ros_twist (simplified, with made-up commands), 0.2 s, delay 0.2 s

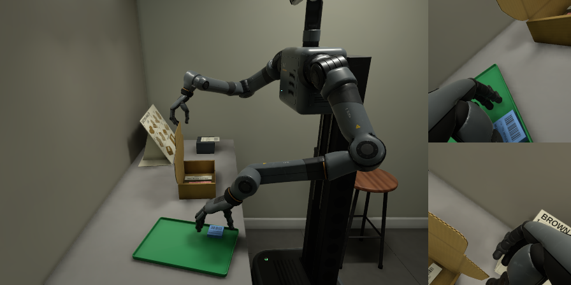R 596 -199 1089, -20 13 -97, 98 -2 -20, 29, tips 17 24 123, 26 69 125, 6 70 124, -15 70 121. L 456 331 861, 1 -4 -100, -97 24 -2, 91, tips 17 7 124, 28 -100 125, 6 -100 124, -17 -101 121. Base. Camera 490 1115 1462, -4 -94 -35, -100 5 -2

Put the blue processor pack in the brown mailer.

right_twist: {linear: {x: 0.000, y: 0.000, z: 0.000}, angular: {x: 0.00, y: 0.00, z: 0.00}}
right_gripper: {position: 0.029}
right_thumb: {thumb_x: 0.000, thumb_y: 0.000, thumb_z: 0.000}
right_index: {index_x: 0.000, index_y: 0.000, index_z: 0.000}
right_middle: {middle_x: 0.000, middle_y: 0.000, middle_z: 0.000}
right_ring: {ring_x: 0.000, ring_y: 0.000, ring_z: 0.000}
left_twist: {linear: {x: 0.000, y: 0.001, z: -0.026}, angular: {x: 0.00, y: 0.00, z: 0.00}}
left_gripper: {position: 0.083}
left_thumb: {thumb_x: 0.000, thumb_y: -0.026, thumb_z: -0.002}
left_index: {index_x: -0.001, index_y: 0.025, index_z: 0.000}
left_middle: {middle_x: 0.000, middle_y: 0.025, middle_z: 0.000}
left_ring: {ring_x: 0.006, ring_y: 0.028, ring_z: 0.001}
cmd_vel: {linear: {x: 0.000, y: 0.000}, angular: {z: 0.00}}
